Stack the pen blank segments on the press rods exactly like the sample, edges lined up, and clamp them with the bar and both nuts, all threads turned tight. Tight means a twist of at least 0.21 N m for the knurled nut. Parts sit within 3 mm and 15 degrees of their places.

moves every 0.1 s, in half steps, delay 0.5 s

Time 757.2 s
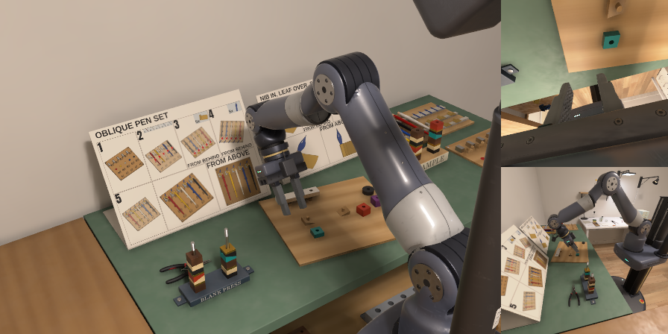C531 R522695521528585455584501554036e540599486

R589514545
R584516542
R567512533
R549508524
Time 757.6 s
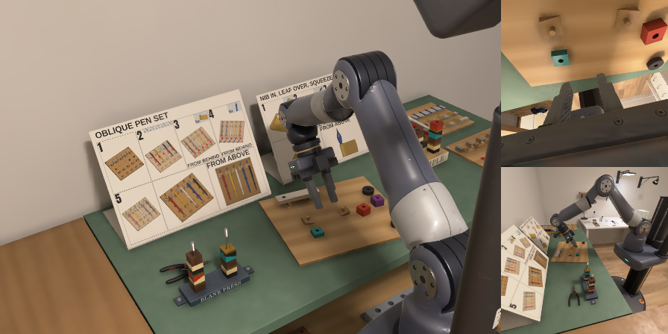C531 R539699530529585456584500555036e547600490

R524502512
R509500503
hold
hold
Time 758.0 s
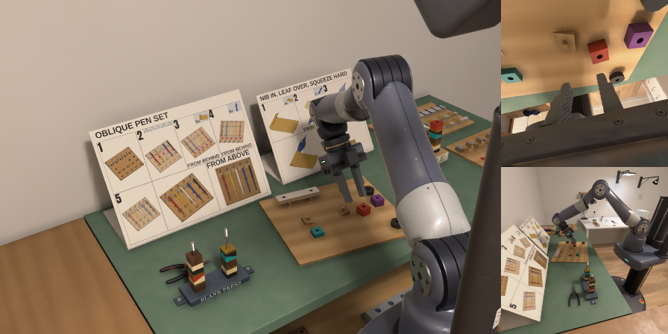C531 R559703541529585455583500555036e558606498

hold
hold
R499498496
hold
hold
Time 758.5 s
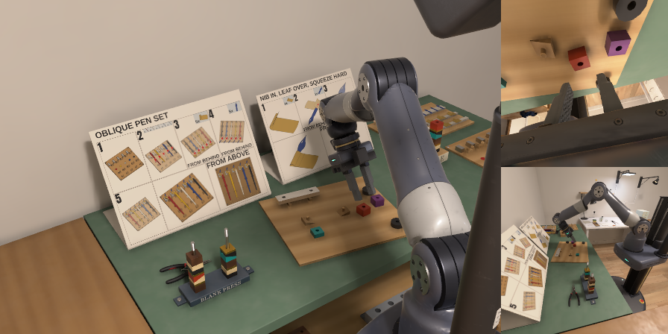C531 R563703543529585456583500555036e560607499

R500500498
hold
R500502498
R502512500
R504526499500498500500
R504538499
R502542498
R502534498
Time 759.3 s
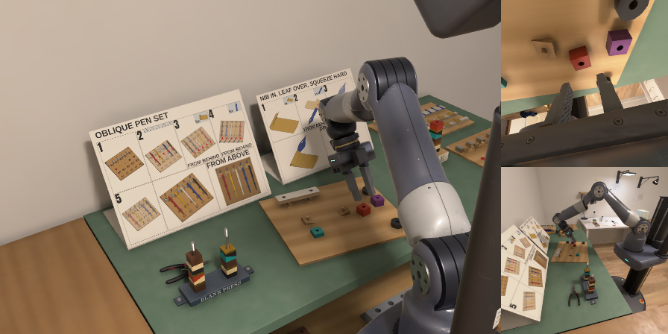C531 R562703543529585456583500555036e560607499

R502520498
hold
R500502500
R500498498500500500464
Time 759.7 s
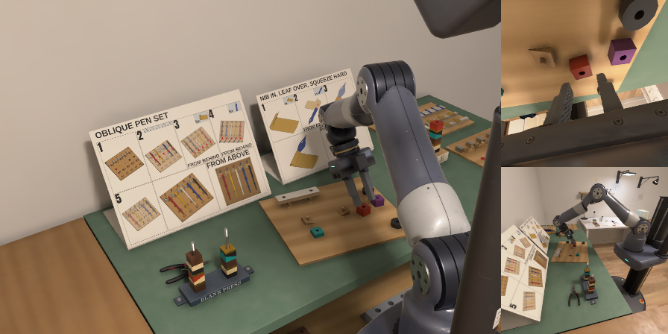C531 R563709543530585456583500556036e560610501

R500498498
hold
hold
hold
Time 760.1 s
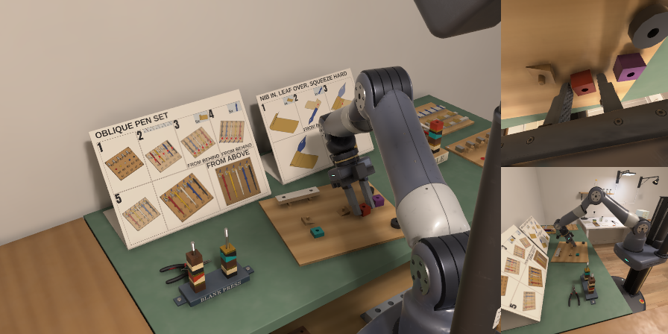C531 R563714543530585456583500556036e559613502

hold
R500476498
R495454495
R470446479
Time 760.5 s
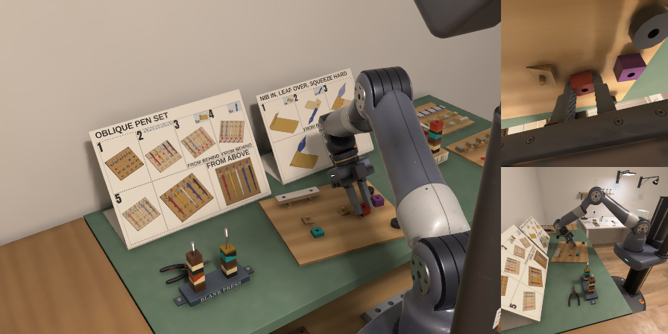C531 R563714543530584456583500556025e559613502

R444448459
R426456448500502500500
R417464443
R415468444
R415468444
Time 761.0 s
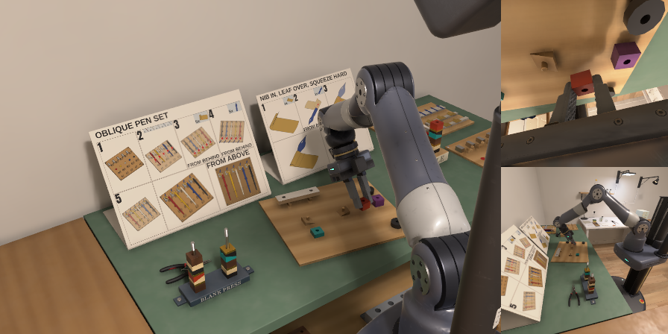C531 R561708542530585456583500556025e559610501

R417468443
R417466443500502500500
R417468443
R417468443
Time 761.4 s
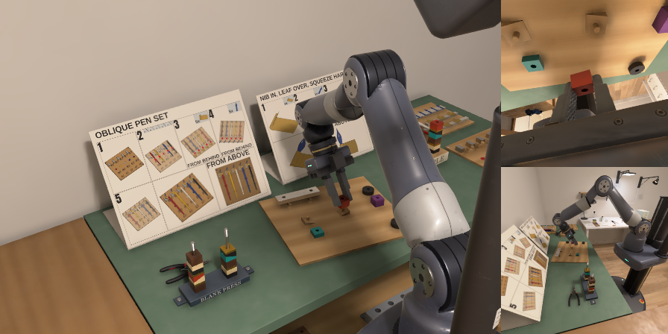C531 R544699531530585456583500556025e552601492

R419468445500502502500
R417470445
R415468444
R417468443498502500500
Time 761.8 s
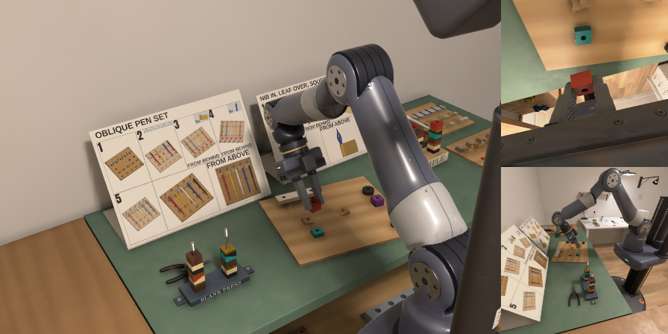C531 R526692518530585456584499555025e544595484

R419468445
R417468445
R417470443
R424474448
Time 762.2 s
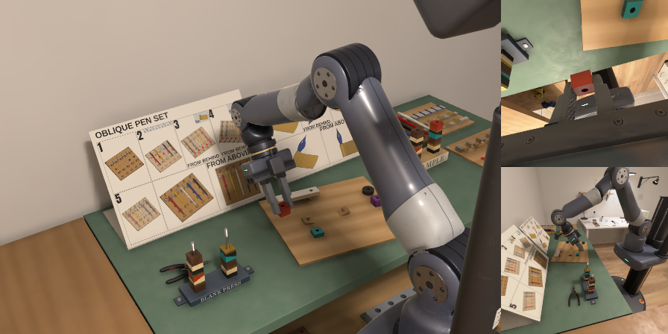C531 R504684504529585456584499554025e534591473

R447496465500502502500
R474516480
R493516493
R500504498
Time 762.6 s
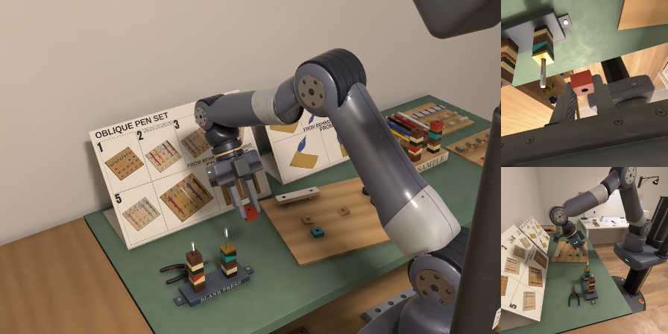C531 R488678494529585455584499554025e529591469

hold
hold
hold
hold
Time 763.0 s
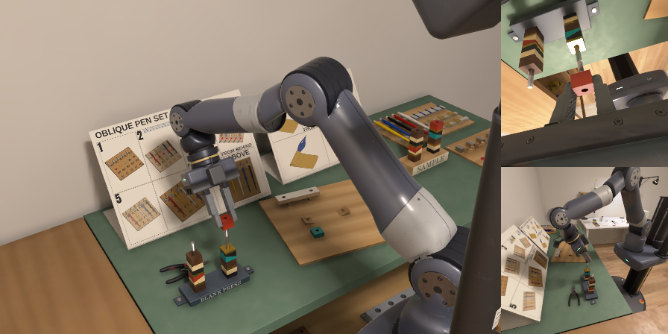C531 R478679487528585455585500553025e523594465

R504500501
hold
R504498501
R504498499
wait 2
R502500500
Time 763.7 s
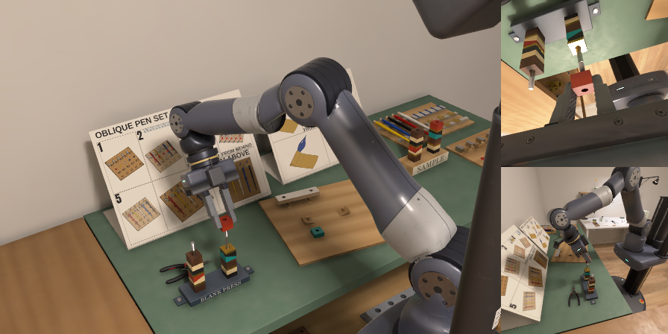C531 R478679487528585455585500553025e523594465

R502504500
R502510500
R504514499
R504520499
R502530500
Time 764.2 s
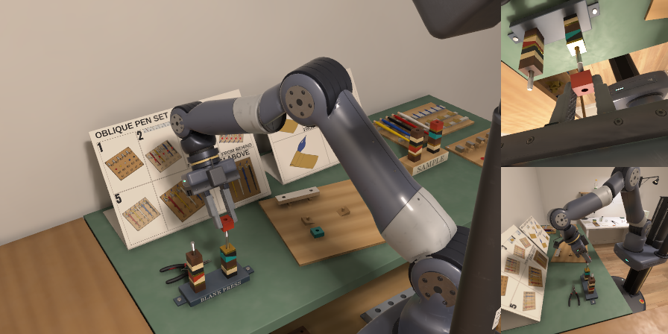C531 R478679487528585455585500553025e523594465

R502542500
R502548500
R502538500
R502524500
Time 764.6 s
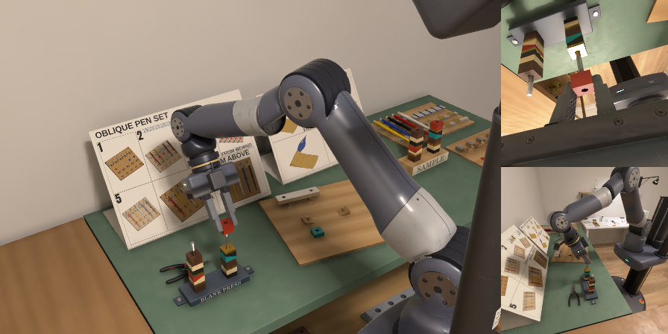C531 R478682487528585455585500553025e522594466

hold
hold
hold
R502500500500500500511
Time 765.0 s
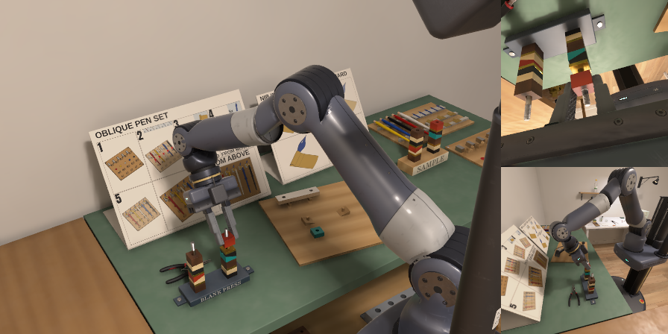C531 R478691487528585455585500553025e520598468

hold
hold
hold
hold
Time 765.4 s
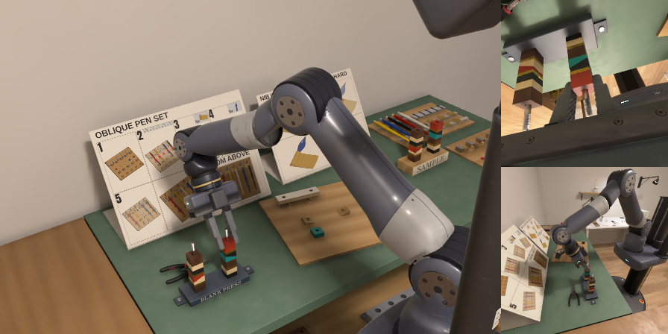C531 R478693487528585455585500553025e519599468

hold
R494488513
R483476531
R474466551500498500500
R473462568502494502500
R498476582507482505500
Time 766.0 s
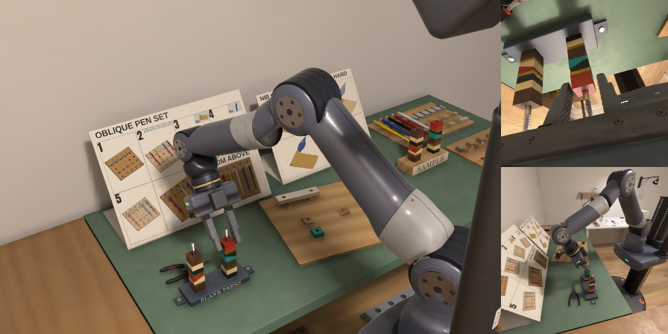C531 R478693487528585455585500553036e519599468

R529494586510468508500
R553510582512458512500
R564520578515452514500
R568524575513452516500
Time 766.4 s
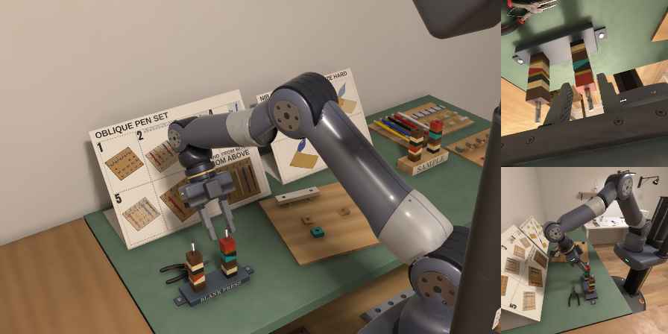C531 R473688496529585456584500554036e517606473

R568526573511452516500
R568526573511450516500
R566526574509450519500
R567526572507452519500
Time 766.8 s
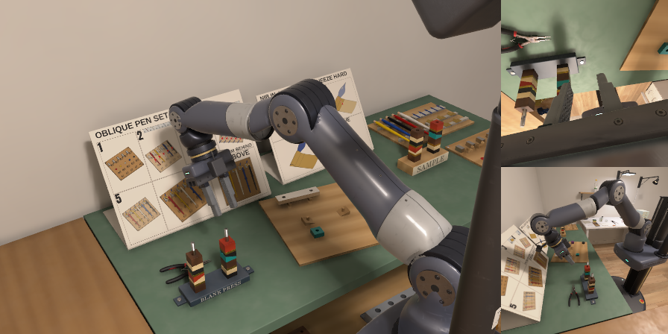C531 R478687512531589468571501571036e519607476

R565524570505452519500
R563524570503452520500
R563524570501452520500
R562522566499452520500
